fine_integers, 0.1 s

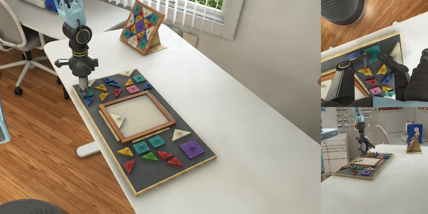R 482 236 57, 3 6 -100, 35 93 7, 14, tips 0 -20 176, 30 125 157, 0 18 178, -30 125 157. Base. Camera 229 -751 822, 42 63 -65, 87 -49 8
48160,23554,5684,5588,30679,1056,1437,0,-1963,17568,3034,12475,15674,0,1804,17817,-3034,12475,15673,0,0,0

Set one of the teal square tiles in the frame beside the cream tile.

48174,23577,5607,5589,30673,1082,421,0,-1454,17564,3034,12408,15722,0,1232,17817,-3034,12408,15722,-6,0,1
